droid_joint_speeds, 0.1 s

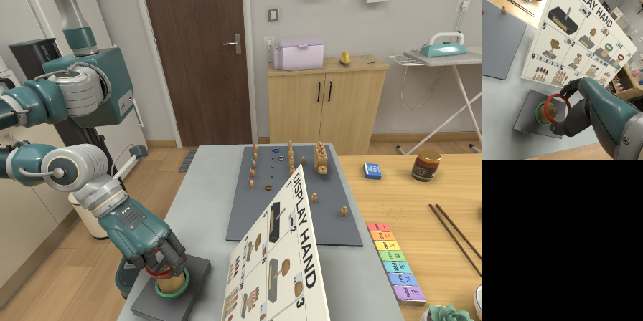R joints 80 119 -89 118 67 -51 41, 325 -545 113, -1 0 -100, 85 -53 -1, 63, tips 15 8 124, 23 86 125, 7 86 125, -10 43 56, -22 42 51. Torso joints 656. Base. Camera 499 -838 513, -1 83 -55, 100 -5 -9

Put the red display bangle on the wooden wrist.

[0.15, -0.01, -0.21, 0.00, -0.12, 0.03, 0.03, 0.50, 0.000, 0.000, 0.000, 0.000, 0.000, 0.000, 0.000, 0.000, 0.000, 0.000, 0.000, 0.000, 0.000, 0.000, 0.000, 0.029, 0.000, 0.000, 0.00]
